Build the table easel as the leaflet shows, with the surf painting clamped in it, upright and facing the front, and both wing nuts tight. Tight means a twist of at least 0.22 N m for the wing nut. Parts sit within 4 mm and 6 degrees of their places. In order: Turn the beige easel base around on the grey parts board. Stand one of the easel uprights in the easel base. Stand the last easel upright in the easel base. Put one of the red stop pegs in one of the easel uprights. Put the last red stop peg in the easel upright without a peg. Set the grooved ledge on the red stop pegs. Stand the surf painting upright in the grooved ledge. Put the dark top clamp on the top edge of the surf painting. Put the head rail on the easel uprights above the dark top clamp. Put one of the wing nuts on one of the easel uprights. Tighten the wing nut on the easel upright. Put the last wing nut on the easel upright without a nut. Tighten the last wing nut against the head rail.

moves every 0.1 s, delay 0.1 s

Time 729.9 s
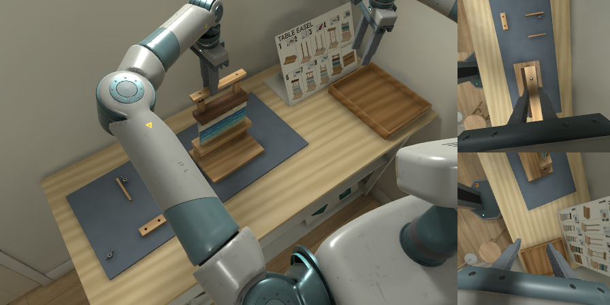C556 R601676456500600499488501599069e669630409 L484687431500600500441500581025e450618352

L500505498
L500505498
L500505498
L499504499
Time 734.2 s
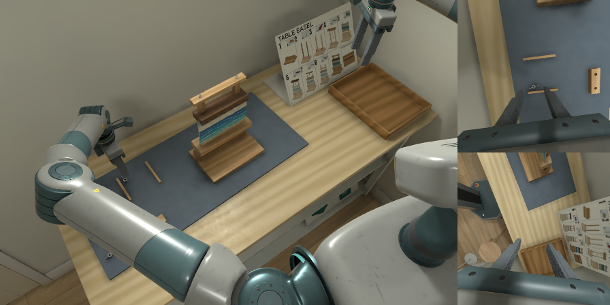C556 R601676456500600500488500599069e669630409 L403751399501600500564499423055e418646322

L500518498
L500508499
hold
hold
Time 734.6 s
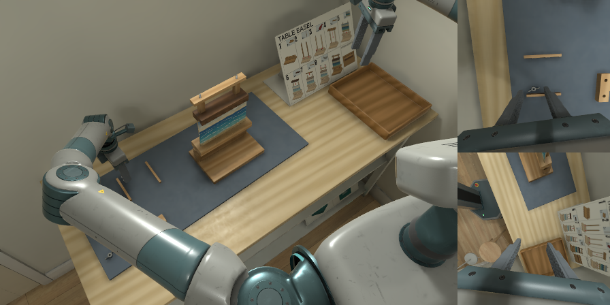C556 R601676456500600500488500599069e669630409 L403757399500600500567500426055e419651324

L501499499
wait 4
L502498499
hold
hold
hold
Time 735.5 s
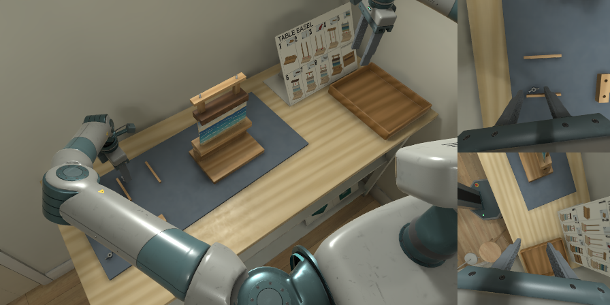C556 R601676456500600500488500599069e669630409 L403757399500600500567500426055e419651324

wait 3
L501505500
L501511500500499500500
L501516500
L501518500
L501517499
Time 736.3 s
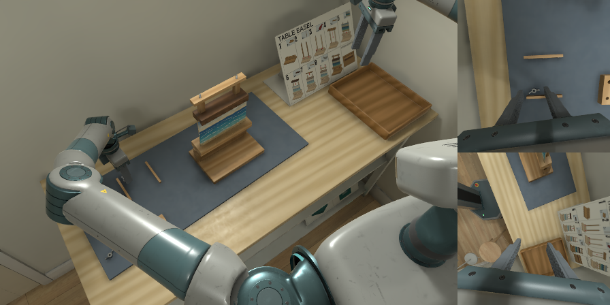C556 R601676456500600500488500599069e669630409 L403760400500600500567500426055e420653325

L501515499500500500500
L501511499
L500507499
L500503499
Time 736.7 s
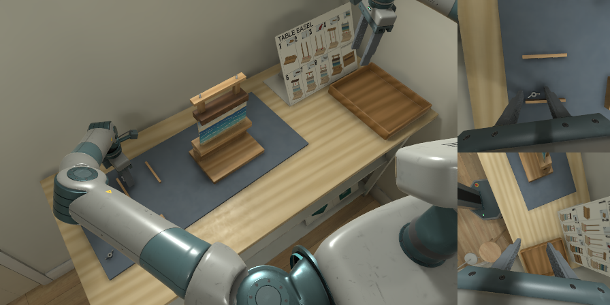C556 R601676456500600500488500599069e669630409 L403766400500600500567500426055e421657327

hold
hold
L501499499500500500460
L501499499500500500460
